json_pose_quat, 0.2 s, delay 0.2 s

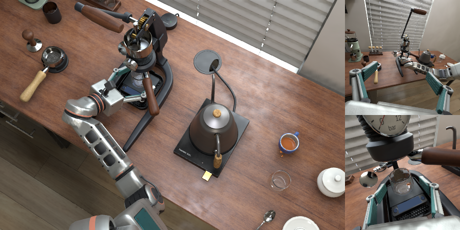R 658 -446 63, 47 -78 -41, -86 -51 0, 104. L 480 19 338, 41 -86 -30, -91 -40 -7, 144. Camera -24 -424 1349, 38 -7 -92, -24 -97 -2
{"right": {"position": [0.658, -0.446, 0.063], "rotation": [0.269, 0.730, -0.413, 0.474], "gripper": 0.104}, "left": {"position": [0.480, 0.019, 0.338], "rotation": [0.299, 0.665, -0.456, 0.510], "gripper": 0.144}}

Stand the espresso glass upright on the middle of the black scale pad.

{"right": {"position": [0.610, -0.364, 0.089], "rotation": [0.251, 0.749, -0.427, 0.440]}}
